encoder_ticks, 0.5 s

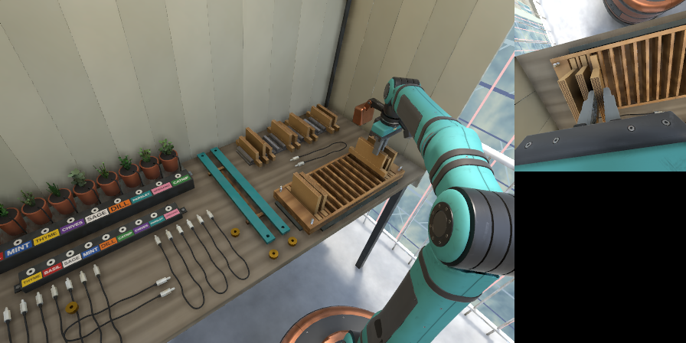R joints 31 -1 104 0 77 -44, 557 -298 134, 0 0 -100, -23 97 0, 13. Base. Camera -26 397 805, 66 -27 -70, -36 -93 3
2400,2034,3232,2049,2924,1544,13,0,0,2048

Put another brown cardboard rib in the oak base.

2403,2035,3246,2046,2909,1541,10,0,0,2048
